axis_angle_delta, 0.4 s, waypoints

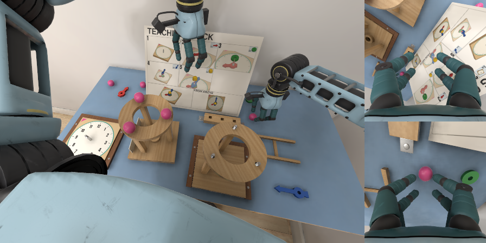R 546 -152 36, 3 -8 -100, 94 35 0, 30, tips 19 -25 130, 19 22 130, -19 22 130, -19 -22 130. L 484 148 250, 1 -1 -100, 69 72 0, 42, tips 19 29 131, 19 -29 131, -19 -29 131, -19 29 131. Head 21 58. Camera 118 25 518, 49 19 -85, 36 -93 0

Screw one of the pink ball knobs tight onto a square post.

right position: -0.1 -0.1 -1.9; rotation: 0.24 -0.92 0.31 0.1; gripper: 3.6; thumb: 0.0 -0.1 0.1; index: 0.0 0.4 0.1; middle: 0.0 0.3 0.0; ring: 0.0 -0.4 0.0
left position: 0.0 0.0 0.0; thumb: 0.0 0.0 0.0; index: 0.0 0.0 0.0; middle: 0.0 0.0 0.0; ring: 0.0 0.0 0.0
